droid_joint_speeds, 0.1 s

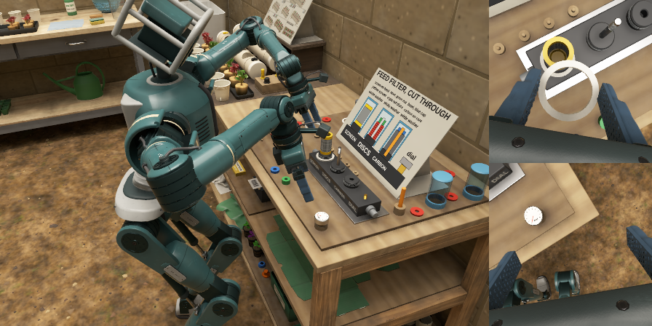R joints 140 66 -120 126 -82 81 56, 405 -266 238, 34 0 -94, 1 -100 0, 110. L joints 116 41 -107 117 -95 67 58, 472 114 192, 42 -14 -90, -33 -94 -1, 60. Torso joints 336. Base. Camera 306 -1074 834, -5 83 -55, 100 3 -4

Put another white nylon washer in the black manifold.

[0.02, -0.02, 0.02, -0.02, 0.03, 0.02, 0.00, 0.00, 0.01, -1.06, -0.11, -1.00, 0.03, 0.34, 1.31, 0.51, -0.012, 0.000, 0.000, 0.00]
